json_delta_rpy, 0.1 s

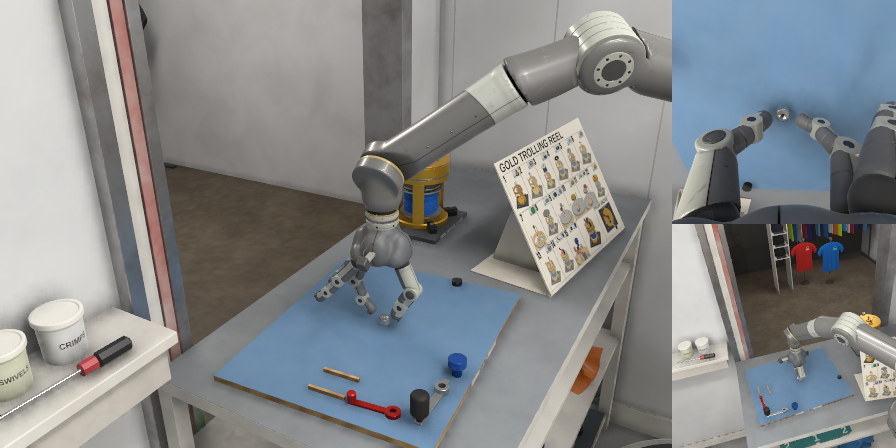R 645 387 853, 0 0 -100, 100 9 0, 31, tips 0 -28 176, 30 122 159, 0 26 178, -30 124 157. Base. Camera 98 1320 1522, 52 -75 -41, -83 -56 -4

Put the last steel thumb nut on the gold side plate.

{"arm": {"position": {"x": 0.4, "y": -0.2, "z": -4.9}}}
